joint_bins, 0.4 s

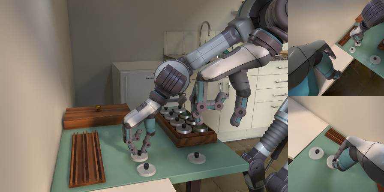R joints 83 9 -71 85 21 -83 67, 787 168 810, 1 0 -100, 100 1 1, 2, tips 21 41 153, 24 72 155, 8 54 91. L joints 59 76 -27 115 75 -64 12, 662 420 1003, 0 0 -100, -94 34 0, 36, tips 21 -19 153, 21 -97 155, 9 -55 92. Torso joints 442. Base. Camera 940 857 1196, -23 -93 -28, -97 25 -1

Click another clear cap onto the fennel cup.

131 128 131 132 131 122 127 0 129 132 127 128 125 127 128 128 124 128 128 128 128 128 128 128 77 128 128 128 128 128 128 128 128 128 128 128 128 128
